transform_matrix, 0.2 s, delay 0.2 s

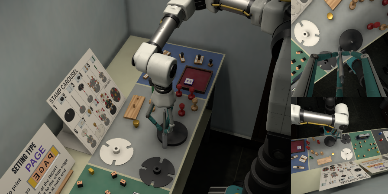R 404 15 114, 0 0 -100, -92 -39 0, 13, tips 0 -11 200, 14 8 200, -10 6 200. Base. Camera 74 830 1140, 31 -64 -70, -91 -40 -4
matrix: 0.387 -0.922 -0.002 0.404 -0.922 -0.387 -0.002 0.015 0.001 0.002 -1.000 0.114; gripper: 0.013; thumb: 0.000 -0.011 0.200; index: 0.014 0.008 0.200; middle: -0.010 0.006 0.200
base: 0.000 0.000 0.000

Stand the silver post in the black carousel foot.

matrix: 0.387 -0.922 -0.002 0.401 -0.922 -0.387 -0.002 0.016 0.001 0.003 -1.000 0.113; gripper: 0.012; thumb: 0.000 -0.010 0.200; index: 0.013 0.008 0.199; middle: -0.009 0.005 0.199
